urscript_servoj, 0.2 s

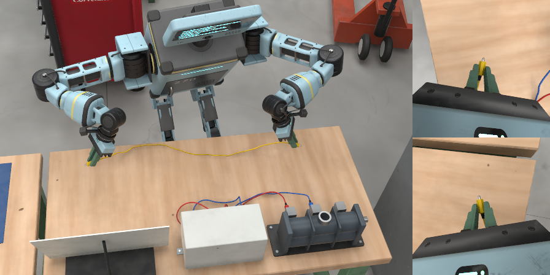R joints 133 90 -100 136 -116 107 -61, 365 -490 81, 10 -50 -86, -98 -21 0, 14. L joints 135 46 -104 119 73 -100 129, 502 276 79, 25 41 -87, 85 -53 -1, 14. Torso joints 326. Base. Camera 1615 -511 1677, -60 22 -77, 31 95 3
servoj([2.3265, 1.5711, -1.7538, 2.3673, -2.0213, 1.8608, -1.0575]) # right
rq_move(223) # right
servoj([2.3478, 0.7967, -1.8148, 2.0762, 1.2706, -1.7499, 2.2569]) # left
rq_move(223) # left
set_torso([0.326])
set_base([0.000, 0.000, 0.0000])

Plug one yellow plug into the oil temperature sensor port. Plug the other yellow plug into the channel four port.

servoj([2.3169, 1.4568, -1.7243, 2.3691, -2.0028, 1.8293, -1.1006]) # right
rq_move(255) # right
servoj([2.3595, 0.8313, -1.8076, 2.0509, 1.2206, -1.6751, 2.0540]) # left
rq_move(255) # left
